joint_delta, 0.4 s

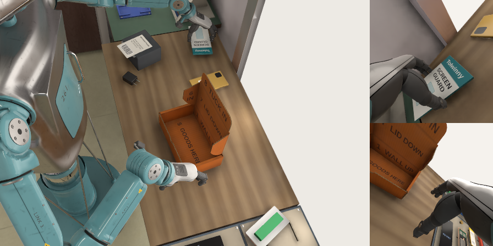R joints 28 49 -39 126 30 -77 43, 435 -217 926, -1 1 -100, 98 18 -1, 96, tips 15 -9 124, 21 102 125, 4 102 126. L joints 34 43 -22 64 47 -48 0, 564 463 827, 0 0 -100, -100 -5 0, 78, tips 15 -1 125, 21 -93 125, 4 -94 125. Torso joints 356. Base. Camera 357 -610 1883, 9 53 -84, 100 -7 6

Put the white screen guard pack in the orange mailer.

R500500500500500500500499t500500500i500499500m500500500 L403546528761400396707485t501487501i500508501m500502501 B500500500
